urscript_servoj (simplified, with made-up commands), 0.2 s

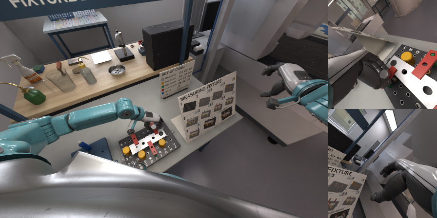R joints 42 63 -39 134 17 -69 62, 502 -268 384, 56 0 -83, 83 0 56, 65, tips 15 6 125, 24 87 125, 7 87 126. L joints 29 49 -57 114 51 -50 -4, 365 145 96, -1 0 -100, -54 84 1, 33, tips 15 -23 124, 24 -71 125, 6 -71 126. Torso joints 472. Base. Head 14 53. Camera 97 19 660, 58 15 -80, 25 -97 0
right: servoj([0.7400, 1.1032, -0.6844, 2.3457, 0.2963, -1.2055, 1.0896])
right: rq_move(81)
right: set_thumb([0.015, 0.006, 0.125])
right: set_index([0.024, 0.087, 0.125])
right: set_middle([0.007, 0.087, 0.126])
left: servoj([0.5045, 0.8544, -0.9985, 1.9848, 0.8950, -0.8779, -0.0687])
left: rq_move(168)
left: set_thumb([0.015, -0.023, 0.124])
left: set_index([0.024, -0.071, 0.125])
left: set_middle([0.006, -0.071, 0.126])
set_torso([0.472])
set_base([0.000, 0.000, 0.0000])
set_head([0.2495, 0.9330])

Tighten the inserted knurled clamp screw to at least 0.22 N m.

right: servoj([0.7403, 1.1020, -0.6852, 2.3443, 0.2949, -1.2062, 1.0891])
right: rq_move(80)
right: set_index([0.024, 0.086, 0.125])
left: servoj([0.2733, 0.7313, -0.8256, 2.1123, 0.3654, -1.0990, 0.5149])
left: rq_move(169)
set_base([0.000, 0.000, 0.0001])
